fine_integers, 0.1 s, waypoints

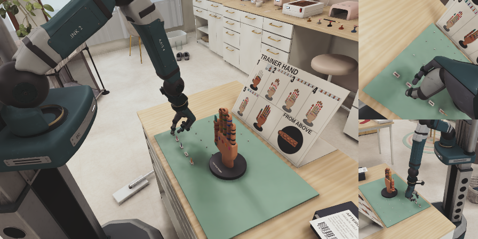R 391 276 52, -45 -14 -88, 81 35 -47, 10, tips 20 17 126, 20 44 118, 5 40 64. Base. Camera 465 -512 685, -7 81 -58, 99 0 -12
39102,27612,5201,-15461,-23155,5415,954,1975,1746,12560,2045,4369,11809,512,4030,6351,0,0,0

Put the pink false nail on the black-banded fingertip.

39124,27622,5217,-15443,-23152,5395,959,2041,1766,12561,2047,4321,11843,509,4038,6351,71,2,-7
